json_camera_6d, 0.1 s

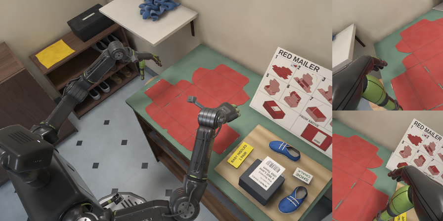R 222 35 1036, 7 44 90, 73 -64 25, 96, tips 15 -12 123, 21 106 124, 4 106 125, -13 107 122, -28 104 102. L -75 -200 1282, 30 65 70, -73 63 -27, 96, tips 15 12 123, 21 -106 124, 4 -106 125, -13 -107 122, -28 -104 102. Base. Camera 1025, -17 -59 -79
{"right": {"position": [0.222, 0.035, 1.036], "rotation": [-0.682, -0.633, 0.366, 0.728, -0.637, 0.254], "gripper": 0.096, "thumb": [0.015, -0.012, 0.123], "index": [0.021, 0.106, 0.124], "middle": [0.004, 0.106, 0.125], "ring": [-0.013, 0.107, 0.122], "little": [-0.028, 0.104, 0.102]}, "left": {"position": [-0.075, -0.200, 1.282], "rotation": [0.616, 0.426, -0.662, -0.728, 0.629, -0.273], "gripper": 0.096, "thumb": [0.015, 0.012, 0.123], "index": [0.021, -0.106, 0.124], "middle": [0.004, -0.106, 0.125], "ring": [-0.013, -0.107, 0.122], "little": [-0.028, -0.104, 0.102]}, "base": [0.000, 0.000, 0.000]}

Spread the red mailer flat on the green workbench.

{"right": {"position": [0.229, 0.042, 1.032], "rotation": [-0.673, -0.631, 0.385, 0.735, -0.627, 0.257], "gripper": 0.096, "thumb": [0.015, -0.012, 0.123], "index": [0.021, 0.106, 0.124], "middle": [0.004, 0.106, 0.125], "ring": [-0.013, 0.107, 0.122], "little": [-0.028, 0.104, 0.102]}, "left": {"position": [-0.075, -0.200, 1.282], "rotation": [0.617, 0.425, -0.663, -0.728, 0.629, -0.274], "gripper": 0.096, "thumb": [0.015, 0.012, 0.123], "index": [0.021, -0.106, 0.124], "middle": [0.004, -0.106, 0.125], "ring": [-0.013, -0.107, 0.122], "little": [-0.028, -0.104, 0.102]}, "base": [0.000, 0.000, 0.000]}
